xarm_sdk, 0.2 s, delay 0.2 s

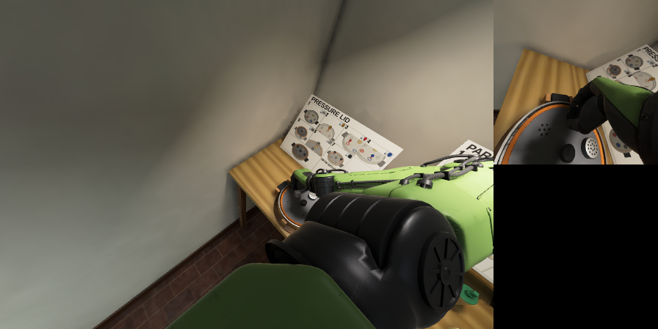R 282 -432 95, -2 2 -100, 88 -48 -2, 18, tips 16 31 124, 25 65 125, 7 63 125, -10 43 56. Base. Head -37 54. Camera 107 -44 785, 46 -35 -81, -61 -80 0
arm.set_servo_cartesian([281.6, -432.4, 94.8, -178.7, -0.5, 61.2])
arm.set_gripper_position(159)
arm.move_thumb(16.1, 30.8, 124.3)
arm.move_index(24.6, 64.6, 125.3)
arm.move_middle(6.6, 63.0, 125.0)
arm.move_ring(-10.4, 43.3, 55.9)
base.move(0.0, 0.0, 0.0)
head.move(-37.2, 54.4)

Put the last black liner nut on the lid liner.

arm.set_servo_cartesian([282.4, -432.3, 89.6, -179.2, -0.4, 61.2])
arm.set_gripper_position(29)
arm.move_thumb(18.1, 46.9, 119.2)
arm.move_index(22.9, 54.9, 122.6)
arm.move_middle(6.2, 55.6, 122.2)
arm.move_ring(-10.4, 43.4, 55.9)
